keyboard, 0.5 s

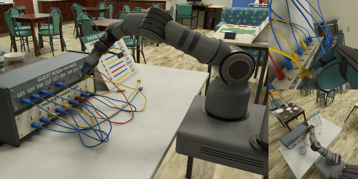R -205 334 941, -48 86 17, -40 -4 -92, 5, tips 12 26 104, 13 50 105, 6 38 52. Base. Camera 1312, 0 39 92, 100 0 0

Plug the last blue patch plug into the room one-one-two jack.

> d64 r12 w1 e9 x5 thumb 1 0 0
